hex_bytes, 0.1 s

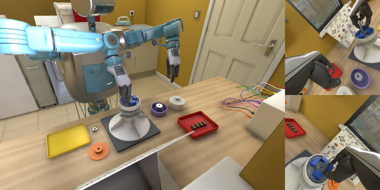R -61 345 486, 0 100 -1, 49 0 -87, 9, tips 16 30 124, 16 64 125, 7 45 63. L 153 319 639, 0 100 0, -19 0 98, 18, tips 15 -24 124, 15 -70 126, 6 -43 74. Base. Camera 1328, 2 56 83, 100 -4 0

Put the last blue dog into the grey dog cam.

801801805800800800FFF800800800800800800800800800800800800800800800D0F800800800800800800800800800800800800
